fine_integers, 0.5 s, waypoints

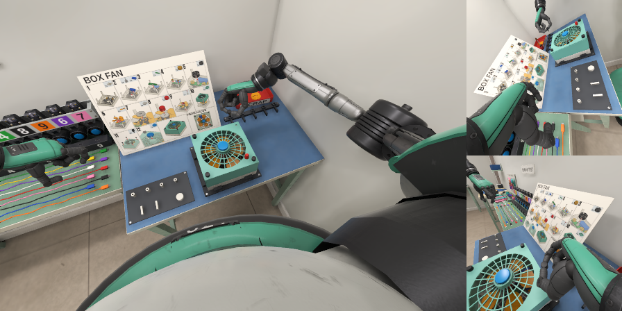R 507 -119 957, -43 43 -79, 69 73 2, 2, tips 18 34 105, 19 58 108, 6 45 62, -11 43 56, -22 42 51. L 388 347 987, -1 -1 -100, -59 81 0, 32, tips 15 -15 108, 15 -80 110, 7 -43 74, -10 -40 66, -22 -39 59. Base. Head -15 59. Camera 72 -18 1433, 49 -13 -86, -26 -97 0
50702,-11900,95680,-9236,-23450,-3408,192,1776,3447,10548,1942,5767,10768,638,4511,6243,-1051,4333,5550,-2208,4203,5083,38832,34665,98701,9721,-29799,66,3206,1537,-1452,10800,1543,-8005,10954,663,-4311,7407,-990,-4023,6588,-2158,-3930,5910,0,0,0,-2610,10245

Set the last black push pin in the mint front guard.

50050,-14174,93178,-8988,-22209,-3857,9,1903,3989,10352,1948,5020,10410,640,4513,6235,-1075,4368,5525,-2165,4198,5083,38832,34685,98664,9716,-29795,65,3236,1540,-1443,10799,1545,-7991,10951,662,-4309,7388,-991,-4026,6573,-2138,-3944,5877,-17,4,-2,-2608,10244
